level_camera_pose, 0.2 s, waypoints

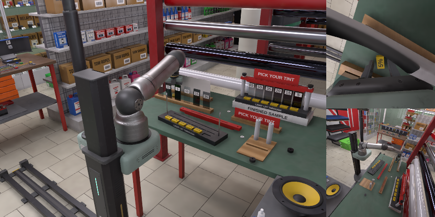R 48 695 1680, -1 100 0, 99 1 -11, 40. Base. Camera 715, -2 43 90, 100 4 0
R512674670499600500599501489040 B500500500

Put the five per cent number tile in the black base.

R512674670499600500599500489040 B500499500
